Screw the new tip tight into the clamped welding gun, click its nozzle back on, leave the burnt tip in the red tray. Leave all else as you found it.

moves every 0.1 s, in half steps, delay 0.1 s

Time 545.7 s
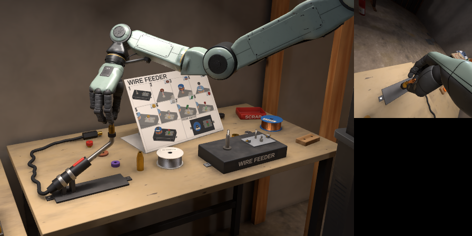C521 R448610541500600500465500406017t520538649i531574650m508574650r487548580e533562537

hold
R502498500500500500500
hold
R500500500
Rt500502500i500496500m500496500
Rt500504500i500494500m500495500
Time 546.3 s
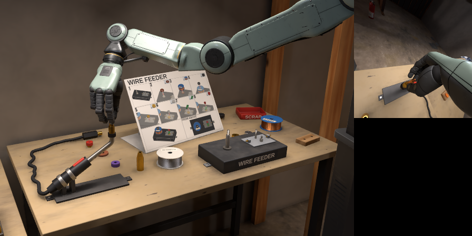C521 R449609541500600500470500404017t520538649i531574650m508574650r487548580e531558538

Rt500504500m500494500
Rt500504500i500494500m500494500
Rt500499500i500494500m500494500
Rt500499500i500494500m500494500
R500500498500502500500t500504499i499498499m500499499
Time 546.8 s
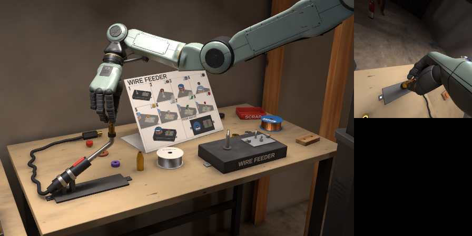C521 R449609541500600500470500404006t520541649i531566650m508566650r487549580e531558538

Rt501515496i498494497m499495497r500500498
Rt502519495i498493497m499494496r500500496
Rt502516496i499494498m500495498
R500498498500506500500t502517494i498493497m500495497r500500496
R500498496500518500500t502519494i498492497m500494497r500500497
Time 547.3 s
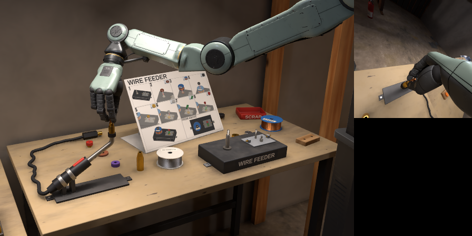C521 R449609542500600500469500405000t519544648i531562650m508562649r487549576e531559538

R500500496500534500500t502521492i497491496m499492496r500500497
R500498498500550500500t503524491i497490496m499491496r500501497
R500498498500560502500t503527489i497489495m499490495r500501497
R500500496500564502500t503526489r500501497
R498500496500570500500i498488494r500501497
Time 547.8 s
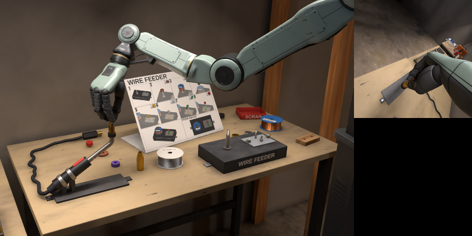C521 R449609542500600500437500422000t519545648i530562649m508561648r487549572e540572535

R498500496500576500500r500501497
R498498496500578502500
R498498496500578502500i497490496r500501498
R498498496500576500500
R498498496502576500500
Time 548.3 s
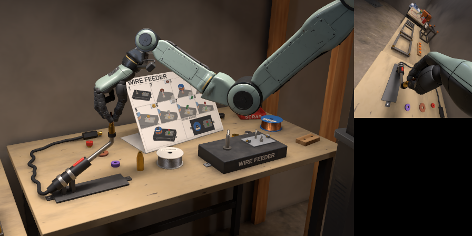C521 R449610542500600500402500482000t519545648i531560648m508561648r487551568e552586525

R498498496502578500500
R498498496502576500500
R496498498502576502500
R494498500502576502500
R494496500500578500500
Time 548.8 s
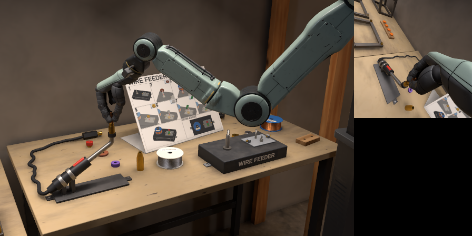C521 R449610541500600500414500552000t515547647i531559648m507559648r486551567e553590514

R494496500500580500500
R494496500502580500500
R496496502502580500500
R496496502502576500500
R498496504502552500500
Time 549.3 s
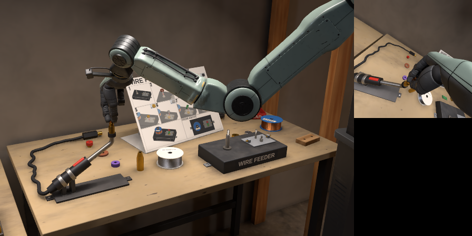C521 R449610541500600499472501596000t513550646i530556647m507562648r486551567e542582507

hold
R500494506500506500500
hold
hold
R500500500500500500500
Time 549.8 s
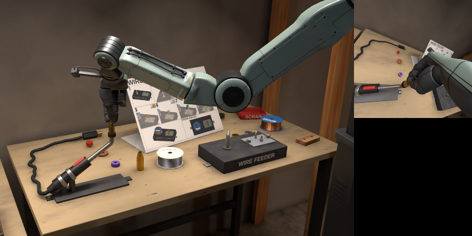C521 R449610540501600500495500600000t513550646i530556647m508563649r486551567e537576506

hold
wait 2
R500500500
hold
hold
Rt509519491
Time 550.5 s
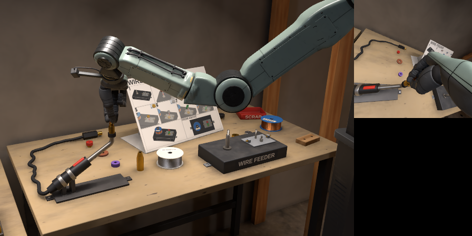C521 R449610540501600500495500600000t514551646i530556647m508563649r486551567e537576506

Rt509520491i498494497
R500498502t508516493i498497499m499492496r500500501
R500496506t507498499i500510502m500507500r500499505
R500496508500500502500t506476502i502528503m500525502r500499506
R500496508t506466503i502530503m501531503r500496509
Rt502469502i501530502m501530502r500498508
Rt500484501i499519500r500499506
R500500500500498500500t500496500i499509500m500503499r500501503
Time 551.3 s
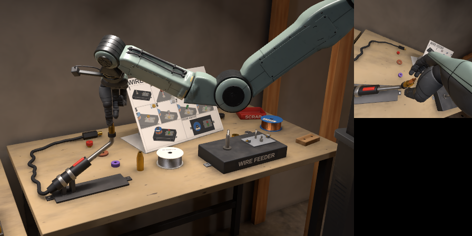C521 R449609541500600500495500600053t520519648i531588650m508594651r487548578e537576506

Ri500503500
R500498498500498500500t500501500m500498500r500500501
R502494500500496500500t500501500
R502484502500490500500t500502501m500499500
R500474500500484500500
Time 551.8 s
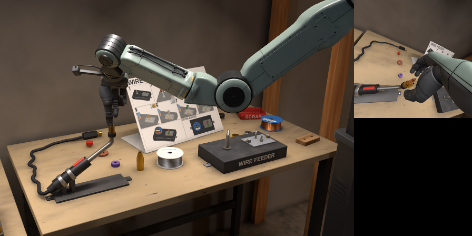C521 R449608541500600500492500600057t520518648i531594650m508595650r487548580e537577506

R500468500500478500500
R502464498500476500500
R502468500500480500500
R500478500500488500500
R500490500500494500500
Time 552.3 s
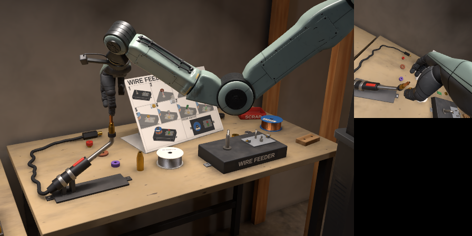C521 R449600541500600500473500596055t520519649i531594650m508594650r487548580e539579507

hold
hold
R502490504500496500500
R508482512500492500500
R519486527500484500500
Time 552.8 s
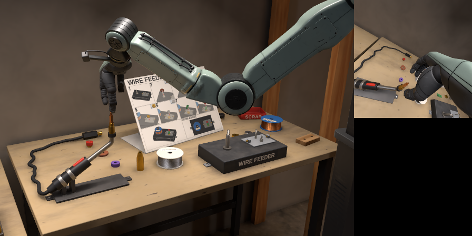C521 R449598542500600500469500595055t520519649i531594650m508594650r487548580e539579508

R530496543500474500500
R538500550498466500500
R542500554500464500500
R544500554500464500500
R542504552500462500500
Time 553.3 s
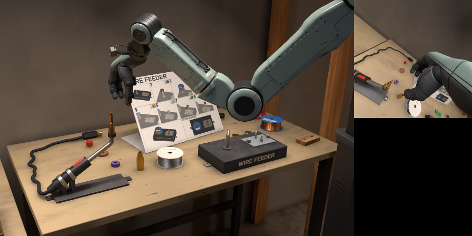C521 R458597554500600500444500583055t520519649i531594650m508594650r487548580e548586515

R542524550500464500500
R542548546500466500500
R531576533500476500500
R517596517500488500500
R506606504500496500500
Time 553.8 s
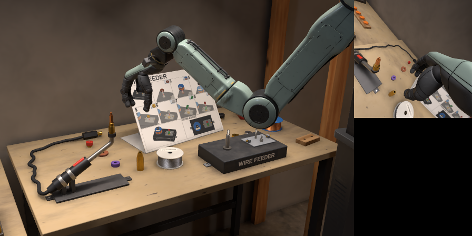C521 R468610566500600500422500563055t520519649i531594650m508594650r487548580e562594522

R502608500
R500600500
R500588500
R500564500
R500540500
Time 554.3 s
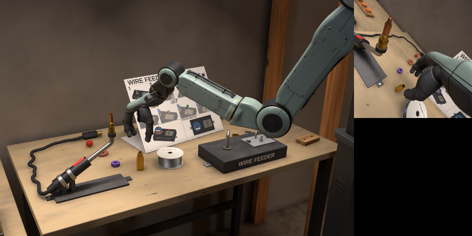C521 R469634566500600500421500562055t520519649i531594650m508594650r487548580e572600519

R500518500
hold
hold
hold
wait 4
R500510500t499504500i500496500m500496500
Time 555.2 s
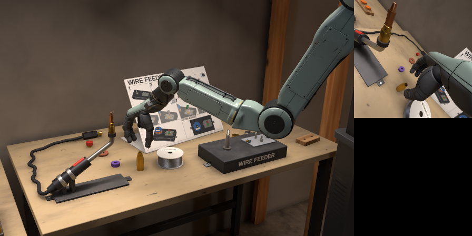C521 R469640566500600500422500562055t520519649i531594650m508594650r487548580e573600519

R500524500t499505500i500495500m500494500
R500544500i500495500
R500560500t500505500i500495500m501494500
R500570500t500505500i500495500m501494500
R500568498t500505500i500495500m500494500
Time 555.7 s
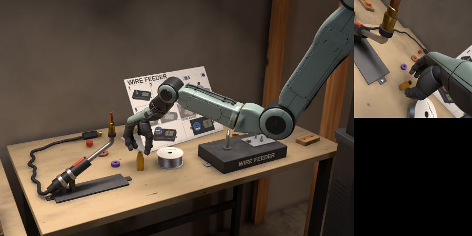C521 R469647566500600500422500562046t519524649i531589650m508588650r487548580e574601518

R502550498t500506500i500495500m500494500
R502530498t500506500i500495500m500494500
R502514500t500506499i500495500m500494499
Rt500506499i500495500m500494499
Rt500505500i500495500m500494500
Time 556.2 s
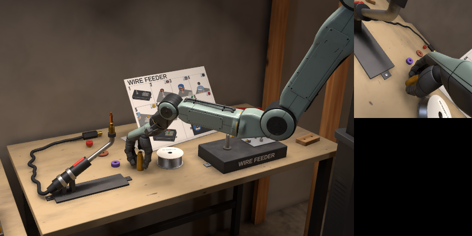C521 R469661566500600500422500562027t519533649i531580650m508578650r487548580e575601518

Ri500495500
Rt500498500i500495500m499500500
Ri500495500m500501500
Ri500494500m500501499
Ri500494500
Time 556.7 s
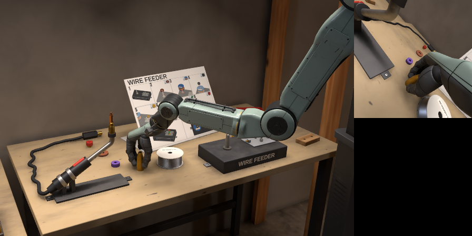C521 R469661566500600500422500562020t519534649i531573650m508575650r487548580e575601518

Rt500504499i500499499m500498499
Rt501510498i499499499m500496499r500500497
Rr500500496
Ri499497499
Rt501508498i499495498m500496498r500500496
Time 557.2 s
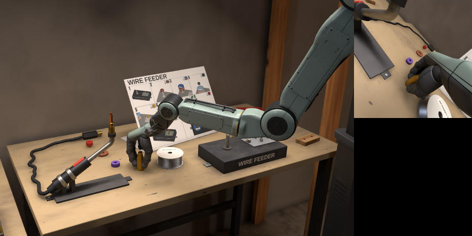C521 R469661566500600500422500562017t519536648i531572650m508573649r487549577e575601518

Rt501509498i499494498
Rt501510498r500500497
R500498500r500501497
R500488500r500501497
R500474500
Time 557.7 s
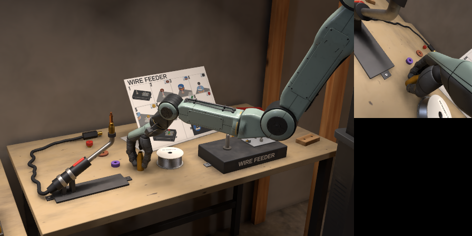C521 R469661566500600500422500562017t519536649i531571650m508573649r487549573e575601518

R500452500r500501497
R500430500
R500410500t501511497i499494498m499495498r500501498
R500400500t501513496i499493497m499494498r500501498
R500396500t501514496i499492497
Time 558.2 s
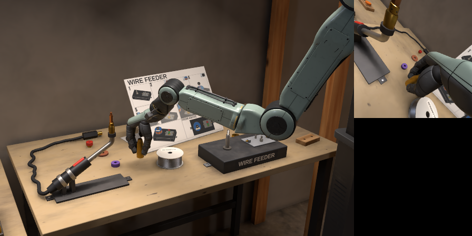C521 R469645566500600501422499562017t519536649i531571650m508573649r487550569e574601518

R498396500r500501499
R498396500m500494498
R500396500
R498394498
R494396494
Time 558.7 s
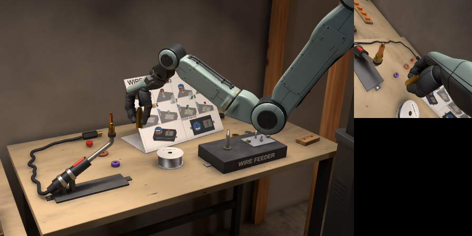C521 R469617566499600501422499562016t519537648i531571649m508573649r487552567e567597521

R477408479
R460424458
R445452438
R437478427
R441492426
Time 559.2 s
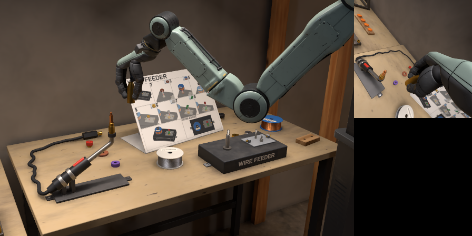C521 R461595557500600500422500562016t519537648i531571649m508573649r487552567e553589521

R451496434
R466498451
R481500471
R492500488
R500500498
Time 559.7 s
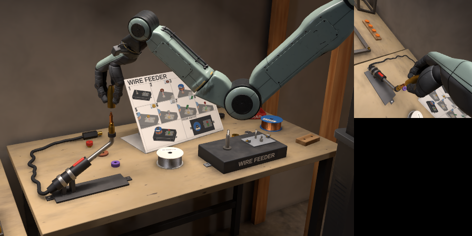C521 R449594542500600501422500562016t519537648i531571649m508573649r487552567e546584514

hold
hold
hold
hold
R498510500t502514496i498493498m500493497
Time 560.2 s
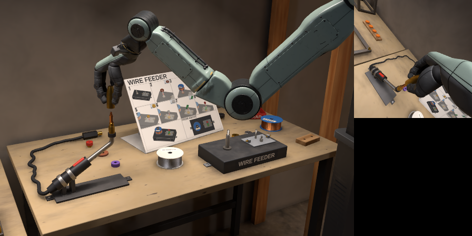C521 R449594541500600500422500562016t519537648i531571649m508573649r487552567e546584514

R498522500
R498534500
R498538500
R500542500
R502542500
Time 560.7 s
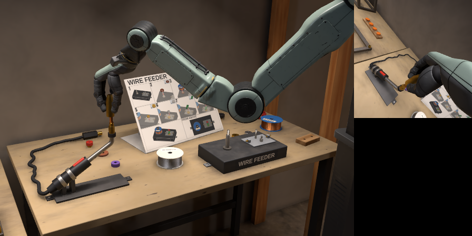C521 R448602541500600500422500562016t520537648i531571650m508573649r487552567e548586513

R500532502500496502500
R500520502500492500500
R502514500500490500500
R500512500500490502500
R500510500500490500500
